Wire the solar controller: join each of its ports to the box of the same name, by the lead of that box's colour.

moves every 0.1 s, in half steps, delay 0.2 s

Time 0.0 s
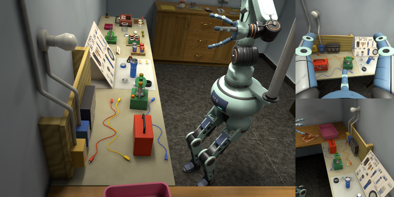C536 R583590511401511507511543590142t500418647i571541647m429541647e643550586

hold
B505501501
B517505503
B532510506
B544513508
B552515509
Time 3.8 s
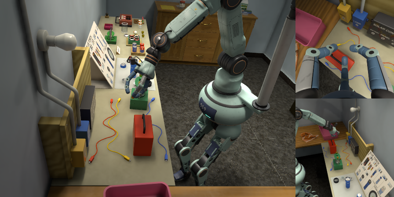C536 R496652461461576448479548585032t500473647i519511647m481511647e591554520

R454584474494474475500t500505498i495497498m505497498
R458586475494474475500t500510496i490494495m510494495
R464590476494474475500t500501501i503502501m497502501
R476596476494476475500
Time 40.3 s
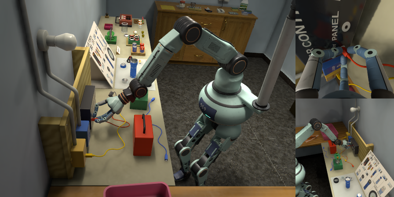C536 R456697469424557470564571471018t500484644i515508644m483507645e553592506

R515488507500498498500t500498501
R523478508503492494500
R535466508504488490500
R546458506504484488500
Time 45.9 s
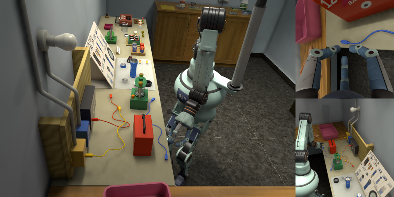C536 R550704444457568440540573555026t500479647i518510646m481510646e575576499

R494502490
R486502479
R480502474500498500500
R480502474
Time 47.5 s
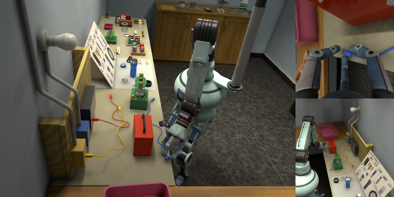C536 R542714433459568440538573556026t500479647i518510646m481510646e570587492

R500506500t500504498i495497498m504498498
R500506500t500508497i490495496m510495496
R500506500t500512495i485493493m514493493
Rt500511495i486492492m515493492
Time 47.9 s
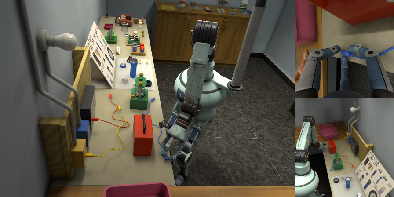C536 R542715433459568439538573556021t500481646i516508645m483509645e569588491

Rt500509496i486493492m514494492
R500500500t500505498m514495493
hold
Rt500503499m515496493
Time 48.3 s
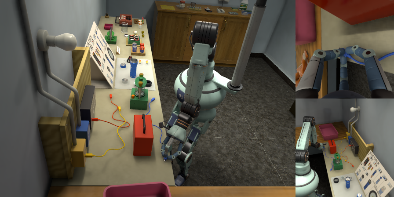C536 R542716433459568439538573556007t500492641i511504643m487504643e569589491

hold
R500498500
R500492500i487496493
R500486500
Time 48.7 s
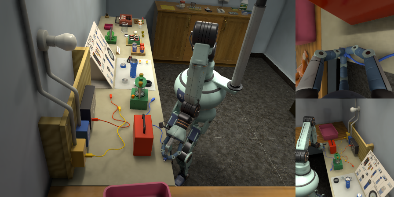C536 R542716433459568439538573556006t500492642i511504643m487503643e569589491

R500478500m515497492
R500474500i486497493
R500476500
R500482500
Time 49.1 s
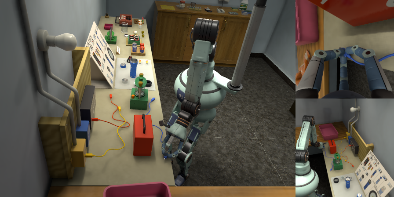C536 R542712433459568439538573556006t500492642i511504643m487503644e570586492

R500490500
R500496500m516497492
hold
hold
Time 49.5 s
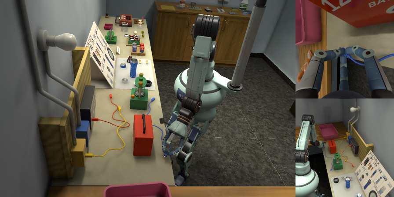C536 R542709433459568439538573556006t500492642i511504643m487503644e570583495

R500478500497504501500t500507496i481493489m521494487
R498454499496508503500t500508495i480493488m523494486
R491432495495512502500
R482418491492514502500m523494485
R477408488492514502500i480493487
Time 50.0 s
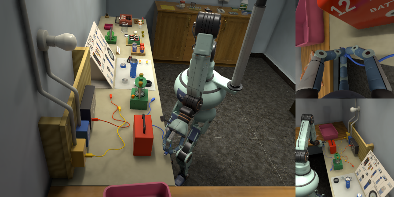C536 R542704433457567440539574554005t500493641i511504643m487503644e572580497

R475404487492514502500t500506497m524494485
R475402487490514502500
R475400487489514503500
R477402488489516503500i479493487
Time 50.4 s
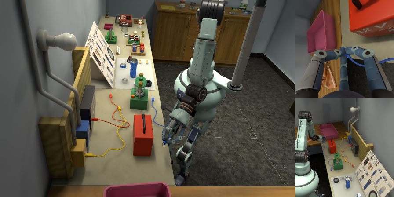C536 R537685431450563441543578545005t500494641i511504643m487503643e575568507

R476400490487516502500t500505497
R473404495488514501500
R463406501488516501500
R449418516491518500500m525495484
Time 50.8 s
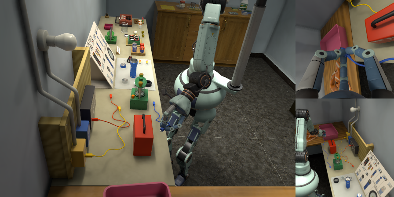C536 R532663428442557442547582533004t500494641i511504643m487503644e578560518

R437432530494520499500
R426448542496520498500i479494487
R422462549498520499500
R420474553498520499500
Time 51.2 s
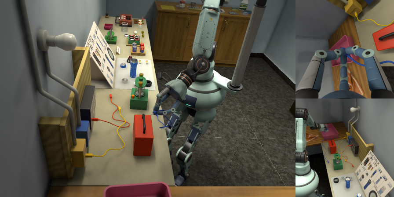C536 R521645432435553446551583522004t500494641i511504643m488504644e579554529

R417484553499522497500t500504498
R416498555499522497500
R416514555502522496500
R418528552503522495500i478494487
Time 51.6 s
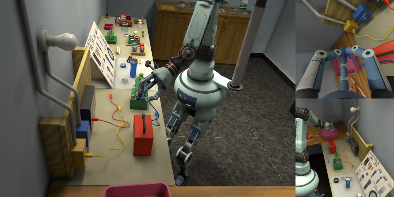C536 R504639443429554455555583513004t500494641i511504643m488504644e577552534

R421538546503522495500m526495483
R426552538503524495500
R431564522504524493500
R444578500504522493500t500503498
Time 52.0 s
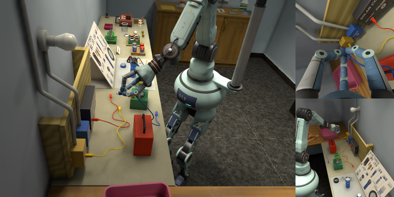C536 R486644455425557468559580504005t500494641i511504643m488504644e571555532

R457588479503520495500
R469590465502518496500i478494486
R474590459500518496500t500503499
R478590457498516495500
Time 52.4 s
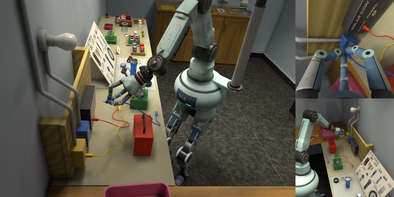C536 R473660456424562482563577496005t500494641i511504643m488504643e560565520

R478590457498514495500m527495482
R480582460499514497500
R484568466499512497500i477494486
R486552475498508499500
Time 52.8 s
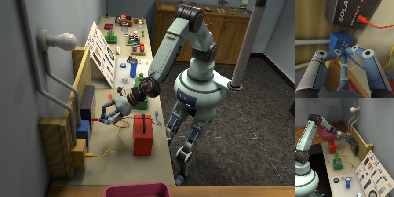C536 R467680447425565491566574488005t500494641i511504643m488504644e552582506

R491538484498506499500
R495518493t500502499
R499506497
hold
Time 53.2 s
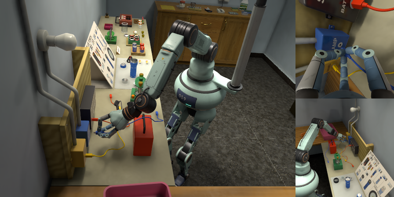C536 R464692442425566496566573483005t500494641i511504643m488504644e548594499

hold
hold
Rm527495481
hold
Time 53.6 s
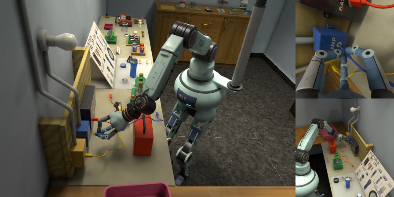C536 R464693441425566496566573482005t500494641i511504643m488504644e548595498

hold
R488506498497496505500t500501499i476494485m528495481
R479510498495492509500
R479514498496494507500
